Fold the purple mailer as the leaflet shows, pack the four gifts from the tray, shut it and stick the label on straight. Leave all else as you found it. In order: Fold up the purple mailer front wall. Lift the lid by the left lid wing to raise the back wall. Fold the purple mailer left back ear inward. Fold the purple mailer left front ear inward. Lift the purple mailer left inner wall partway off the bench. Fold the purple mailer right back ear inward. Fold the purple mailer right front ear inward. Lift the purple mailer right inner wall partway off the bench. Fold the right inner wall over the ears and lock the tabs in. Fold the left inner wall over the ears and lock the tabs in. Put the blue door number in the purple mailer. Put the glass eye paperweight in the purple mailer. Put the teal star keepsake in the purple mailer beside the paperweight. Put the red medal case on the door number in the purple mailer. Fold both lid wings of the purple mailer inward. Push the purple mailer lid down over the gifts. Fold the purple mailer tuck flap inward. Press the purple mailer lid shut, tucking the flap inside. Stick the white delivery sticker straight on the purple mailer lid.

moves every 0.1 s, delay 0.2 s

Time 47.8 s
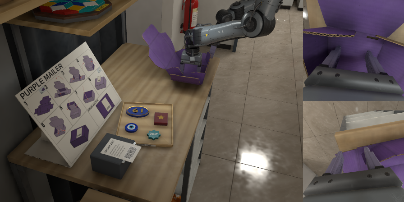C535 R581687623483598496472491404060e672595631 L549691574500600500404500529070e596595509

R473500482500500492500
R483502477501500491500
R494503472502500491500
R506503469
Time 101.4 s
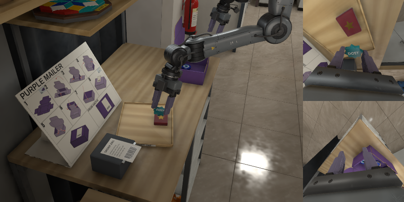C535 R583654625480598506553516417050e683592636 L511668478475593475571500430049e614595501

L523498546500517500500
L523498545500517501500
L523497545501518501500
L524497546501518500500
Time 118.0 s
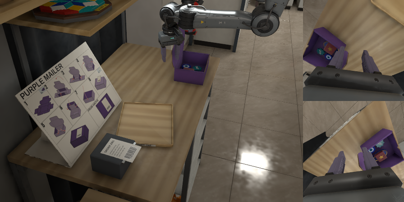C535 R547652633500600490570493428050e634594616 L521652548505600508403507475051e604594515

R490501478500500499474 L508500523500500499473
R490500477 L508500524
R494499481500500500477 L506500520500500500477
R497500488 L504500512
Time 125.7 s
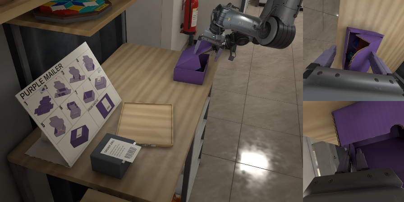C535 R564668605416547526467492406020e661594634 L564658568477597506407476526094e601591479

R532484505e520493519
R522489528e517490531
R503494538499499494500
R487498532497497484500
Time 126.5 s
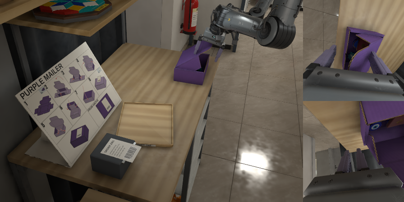C535 R566662620434572518470497404020e663586659 L566660567478597506406477526094e602591479

R466502510495498479540e484513475 L509518497498500495500
R463505507494499479540e472520457 L507519498499500494500
R460507501494500479540 L506520498498500494500
R461508488494500480540 L504517498498500495500
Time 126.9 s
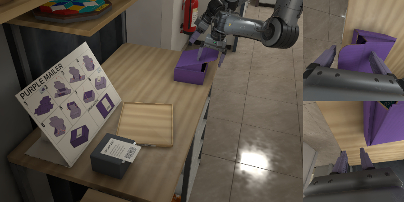C535 R551664625461591512472501404051e654591651 L570669566486599504405485527094e606593482

R467508474494499483534 L502512499499500497500
R476507461496499487500 L501506499500500498500
R484507456498500491500 L501502499
R488510458498500493500
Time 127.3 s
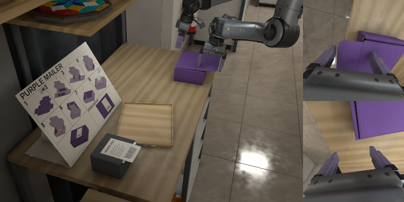C535 R537667617483599504473500404094e635593634 L571674566490600503404490527094e608594485

R491514465498500495500
R496520480
R501521494
R502512501500500500500
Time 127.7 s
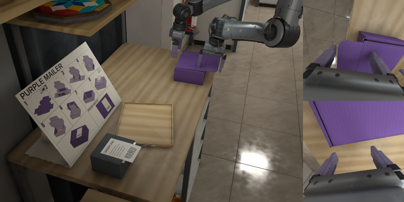C535 R532672600493600502473500404094e620590623 L571674566491600503404491527094e608594485

hold
R500500500
hold
hold
R504500499 L497500501
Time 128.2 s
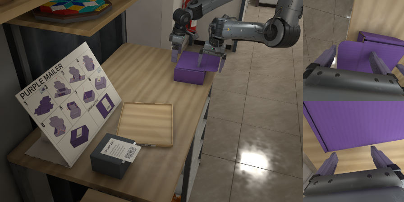C535 R533677600493600502473500404094e617589621 L571674566491600503404491527094e608594485

R508500497 L493501502
L493502502501500505500
R502500499 L496503502503500511500
L496503501505500515500
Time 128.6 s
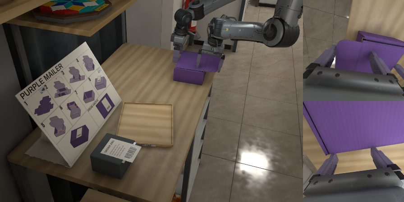C535 R534677599493600502472500404094e619590622 L569674566490599503404490527094e608594486

L495501502505500517500
L494498501505499517500
L492493501505499516500
L487487502504499510500
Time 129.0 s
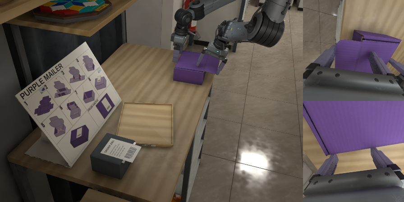C535 R534676600493600502472500404094e619590622 L569675567468595508409467527094e592589479

L482483504
L478484507500499499500
L474487509500499497500
L472491510500498495500
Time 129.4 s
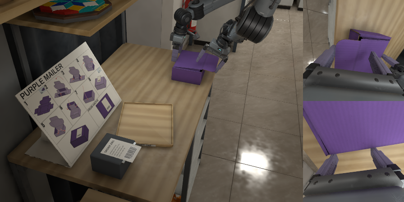C535 R533676600491600503470500405093e619590622 L566670567460591511413459527094e582584478

L476497508498499493500
L478501507497499490500
L481504505497499488500
L490504502498499492500
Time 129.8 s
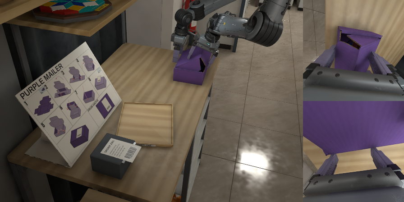C535 R534677599493600502471500404094e619590622 L556667570470595508409469527094e591589480

hold
hold
L496505500498501495500
L495509500497502490500
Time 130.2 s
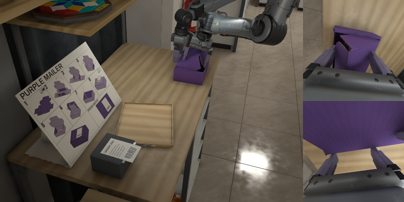C535 R535677599493600502472500404094e619590622 L552668571480598506406479527094e598593488

L501509499497501491500
R501500499 L508508497498501493500
R498499501500501500500 L511510496498500492500
R494497503500502500500 L511509496497500491500
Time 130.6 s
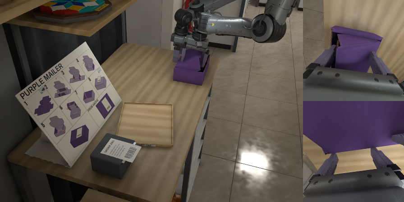C535 R535676599493600502472500404094e619590622 L551670571490599503405490529094e602594496

R495497503 L510511497497500491500
L510515497497500491500
L510518497497500491500
L510520497497500491500
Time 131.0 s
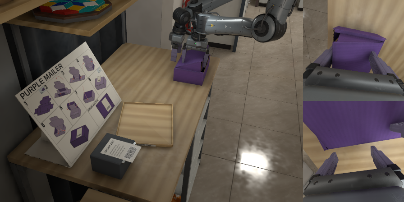C535 R532675600493600502471500404094e618589621 L552670571495600502405495529094e603595499

hold
hold
hold
hold
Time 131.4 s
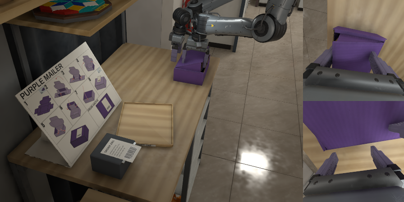C535 R532676600493600502471500404094e618589621 L552671571493600502405493529094e603595498

L510518497
hold
R504500502
R506500503
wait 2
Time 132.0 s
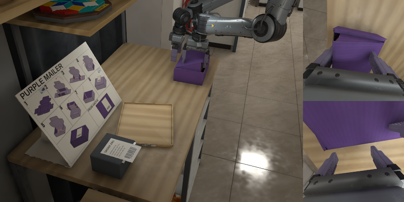C535 R532675600493600502471500404094e619590622 L552671571493600502405493529094e603595498

hold
L505510498498501494500
R503501501 L502503498499501499500
L502500498500501499500
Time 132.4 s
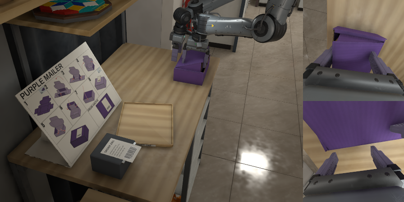C535 R533675600493600502471500404094e619590622 L552671571493600502405493529094e603595498

L503499498500500498500
L506499499500500499500
L507499499
L505500499
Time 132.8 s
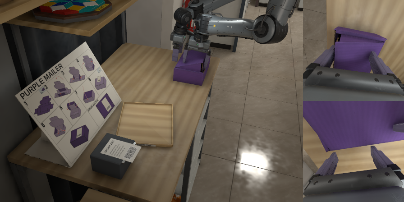C535 R534676601493600502471500404094e619590622 L553671570490599503405489530094e602595494

hold
L502501500500500500500
hold
hold
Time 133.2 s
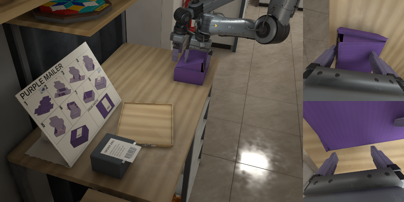C535 R534676601493600502471500404094e619590622 L555670570490599503405490530094e603594493

hold
hold
L501503499499500498500
L502505499499500496500
L503507498498500494500
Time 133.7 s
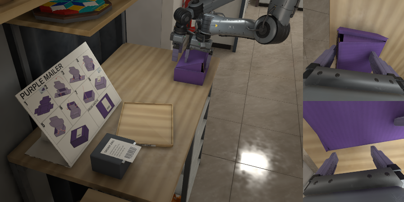C535 R534676601493600502471500404094e619590622 L555670570490599503405489530094e603594493

L502507498498500493500
L502508499498500493500
L501508499498500494500
L501507499498500496500
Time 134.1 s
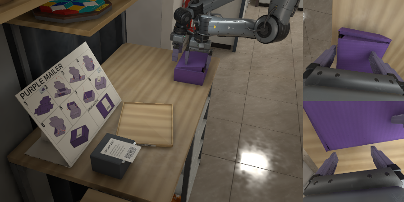C535 R534676601493600502471500404094e619590622 L556672569497600501405497530094e605595498

L501506499498499497500
L501505499
L501506499
hold
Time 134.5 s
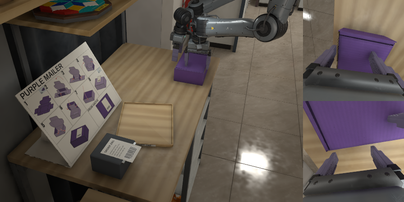C535 R534676600493600502471500404094e619590622 L556673569502600499405503530094e605595503

hold
R502480501500500500460 L499490498502500505500
R505463501501498501460 L498475496504500513460
R507471502504492502460 L500471484505500516460
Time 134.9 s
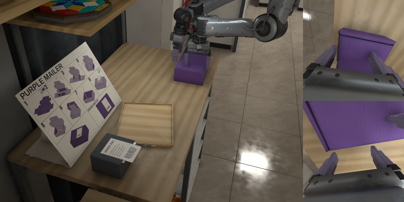C535 R534675601493600502471500404094e621590622 L556673569501600500405501530094e605595499

R507485505507486503500 L504475471505500516460
R508492507507484504500 L505480462505500515460
R509494508507484504460 L506483458505500514460
R509494508507486504460 L507486460505500513500e461456442
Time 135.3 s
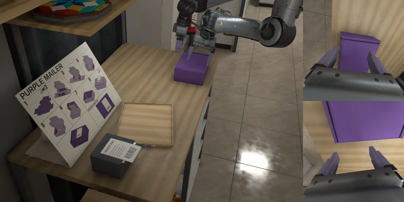C535 R536664602489599507482505402078e626592626 L556663562479598506407478529076e603592479

R508495507506488504460 L506488463504501511500
R507496507505488503500 L506489466504500510500
R506495507505488503500 L505488466504500511500
R507495506506489503500 L505488464504500511500
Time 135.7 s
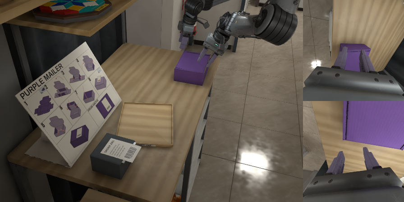C535 R540661606480597514505516401049e631592638 L559655543458590513414456528036e584570451

R508495507506488503500 L504490470503499509500
R508494507506486504500 L502495484501499506500
R508493509507484505500
R509493509508484505500
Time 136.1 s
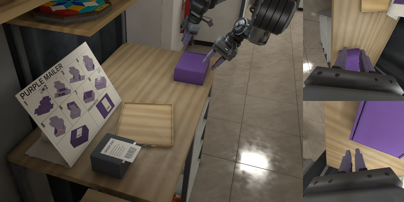C535 R543659608473595518520524405014e632590646 L561650530447583517421444525036e582564446

R509492508508484505500e492480535
R509493507508484504500e490477534
R509493508508484504500
R510493507507483504500
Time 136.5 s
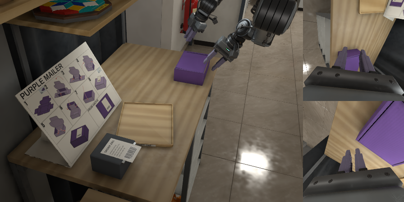C535 R547655612459589521542539418014e629580665 L561650529445582517422442525036e582565447

R510493508507483504500
R510493508507484505500
R508494506506487504500
R505497503504493502500
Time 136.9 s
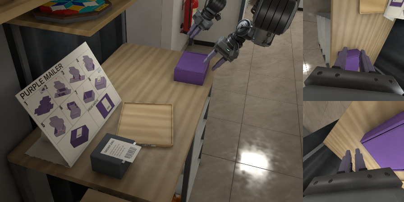C535 R551652615449584519557549434014e625571675 L561650529445582517422442524036e582565447

hold
hold
hold
hold
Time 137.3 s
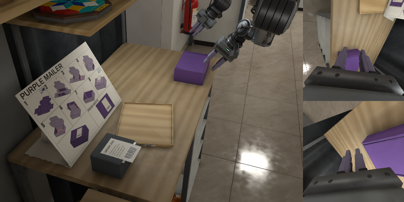C535 R554650617444581518562556444014e620564679 L561650529445582517422442524036e582565447

hold
R499500499
R497500499
hold
hold
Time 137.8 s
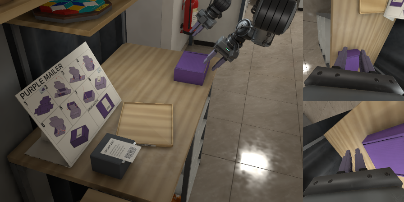C535 R553650617444581518562555444014e620564679 L561650529445582517422442524036e582565447

hold
R500487499 L490489483500500502500
R500473500 L480478467500499504500
R499469498 L475473460500498505500
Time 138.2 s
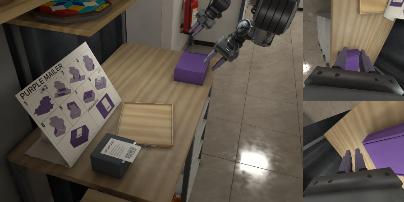C535 R553650617444581518562555444014e620564679 L561650529445582517422442524036e582565447

R500470500 L476474462500499505500
R500470500 L477474462500499505500
R500470500 L477474462500499505500
R500470500 L477474463500499505500
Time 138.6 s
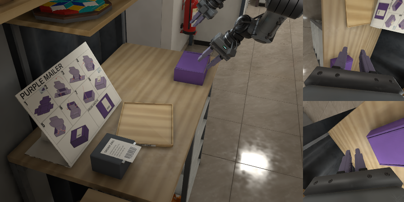C535 R553636617444581518562555444014e626564681 L551638511439577516426437523036e583549434

R499470499 L476474462500498505500
R499470499500500500500 L477476461500498505500
R499469500e530531470 L477476461500499505500
R499469501e526530464 L476477460500499505500
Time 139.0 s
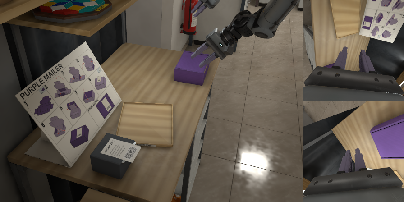C535 R553622616444581518562555444014e637571678 L541626494433572514431431521036e588529425

R499471501e519524466 L475479459500498506500
R499481502e509512481 L475481459500498506500
Re502503495 L475483459500499505500
L475485458500499505500
